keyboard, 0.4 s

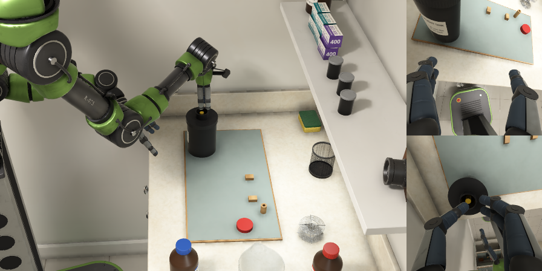R 11 1079 1435, 4 100 -4, 0 -4 -100, 19, tips 0 -19 146, 12 17 146, -12 18 146. L -156 1163 1343, 64 76 -7, 9 -17 -98, 126, tips 0 75 145, 12 -74 147, -12 -74 147. Base. Camera 1304, 0 65 76, 100 -1 0

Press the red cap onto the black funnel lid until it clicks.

R> d28 f25 s84 i2 l5
